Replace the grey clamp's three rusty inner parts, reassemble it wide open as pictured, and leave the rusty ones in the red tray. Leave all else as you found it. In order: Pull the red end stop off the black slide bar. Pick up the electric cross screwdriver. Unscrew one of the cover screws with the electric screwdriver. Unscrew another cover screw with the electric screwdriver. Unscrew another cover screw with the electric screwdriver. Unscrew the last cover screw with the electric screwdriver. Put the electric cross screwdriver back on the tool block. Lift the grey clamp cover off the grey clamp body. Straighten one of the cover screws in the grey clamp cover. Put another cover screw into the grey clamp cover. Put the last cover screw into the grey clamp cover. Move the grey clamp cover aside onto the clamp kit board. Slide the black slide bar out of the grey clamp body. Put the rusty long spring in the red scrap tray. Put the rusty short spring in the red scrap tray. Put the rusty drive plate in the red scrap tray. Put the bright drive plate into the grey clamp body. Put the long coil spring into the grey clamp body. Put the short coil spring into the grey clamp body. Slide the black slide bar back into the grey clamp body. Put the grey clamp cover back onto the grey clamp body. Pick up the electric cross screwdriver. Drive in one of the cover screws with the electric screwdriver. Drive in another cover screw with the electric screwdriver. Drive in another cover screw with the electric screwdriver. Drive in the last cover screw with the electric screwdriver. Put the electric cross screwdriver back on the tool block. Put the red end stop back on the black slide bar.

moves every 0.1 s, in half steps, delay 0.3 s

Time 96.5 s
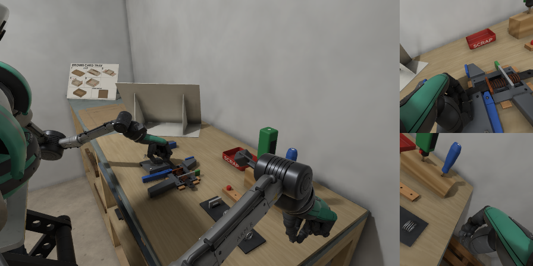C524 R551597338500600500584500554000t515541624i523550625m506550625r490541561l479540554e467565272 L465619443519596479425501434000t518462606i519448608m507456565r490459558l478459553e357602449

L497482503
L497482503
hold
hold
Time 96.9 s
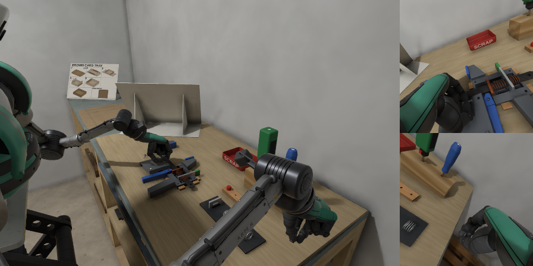C524 R551597338500600500584500554000t515541624i523550625m506550625r490541561l479540554e467565272 L465617443519596479425501434000t518461606i519448608m507456565r490459557l478459552e358602449

hold
L500494500513506505500
L500492500528512509500
L500490500534514511500
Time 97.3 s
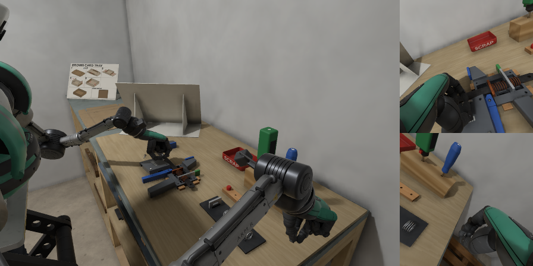C524 R551597338500600500584500554000t515541624i523550625m506550625r490541561l479540554e467565272 L465615443519596479425501434000t518461606i519448608m507456565r490459557l478459552e358602450

L500492500534514511500t500498499r500499500
L500492500534516511500l501500501
L499494498536516512500
L501494497536516512500r499500501
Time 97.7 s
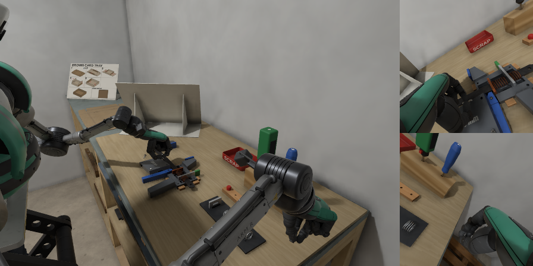C524 R551597338500600500584500554000t515541624i523550625m506550625r490541561l479540554e467565272 L465614444512599496419508441000t518461606i519448608m507456565r490458557l478459552e361600452

L501494497534514511500e520484515
L503494497534514511500
L503496497534516511500
L504498494534516511500
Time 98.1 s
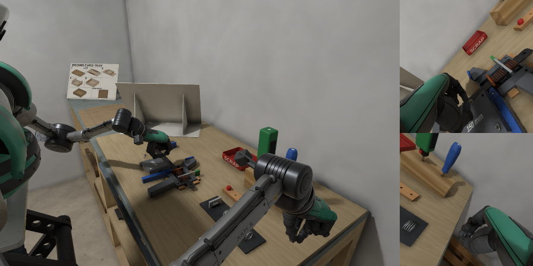C524 R551597338500600500584500554000t515541624i523550625m506550625r490541561l479540554e467565272 L465613445505598521412514454000t518461606i519448608m507456565r490458558l479459553e366597455

L505498491534516511500
L507500490534514511500
L507502490534514511500
L509502490535516511500
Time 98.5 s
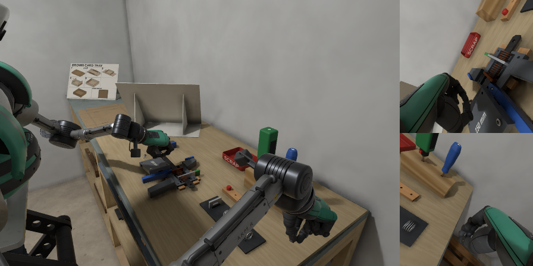C524 R551597338500600500584500554000t515541624i523550625m506550625r490541561l479540554e467565272 L465612445501590544407517468000t518462606i519448608m507456565r490458558l479459553e370594457

L510502489535516511500
L510504487534514511500
L508504488534514511500
L507504490533514510500
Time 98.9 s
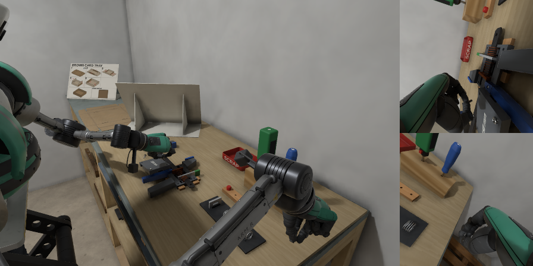C524 R551597338500600500584500554000t515541624i523550625m506550625r490541561l479540554e467565272 L467612444500576565403515483000t518462606i519448608m507456565r490458558l479459553e374593457

L507502490530514509500e515488504
L504502494518510507500
hold
L500500500500500500500
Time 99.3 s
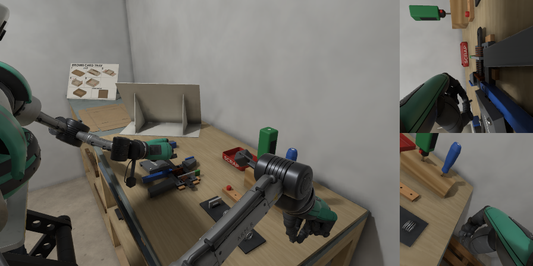C524 R551597338500600500584500554000t515541624i523550625m506550625r490541561l479540554e467565272 L469612442503558582401510496000t518462606i519448608m507456565r490458558l479459553e378592456

hold
L500500500502500499500
L500502496510500502500
L503506492517498503500
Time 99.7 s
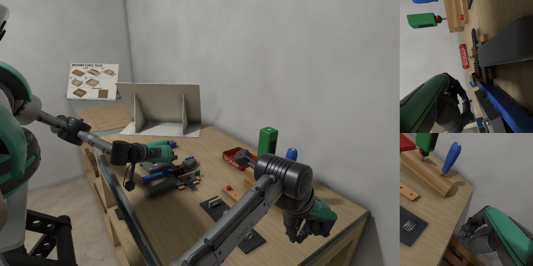C524 R551597338500600500584500554000t515541624i523550625m506550625r490541561l479540554e467565272 L469612442504553585400509500000t518462606i519448608m507456565r490458558l479459553e379591457

L503508492516498502500
L502508495511498500500
L501506497
hold
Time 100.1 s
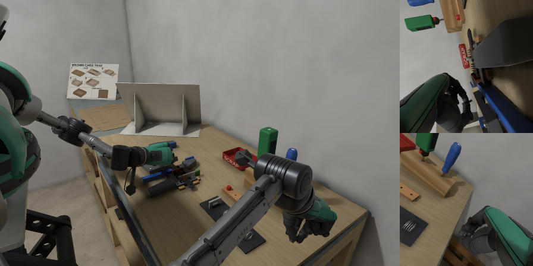C524 R551597338500600500584500554000t515541624i523550625m506550625r490541561l479540554e467565272 L470612441503546589400507499000t518462606i519448608m507456565r490458558l479459553e381591455

hold
hold
L500500500
L500502500
L500504500
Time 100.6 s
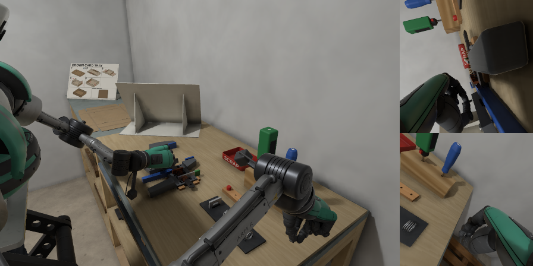C524 R551597338500600500584500554000t515541624i523550625m506550625r490541561l479540554e467565272 L470613440502543590400508499000t518462606i519448608m507456565r490458558l479459553e382591454

L499504498
L499504498
L500504500
L500504500
L499504498
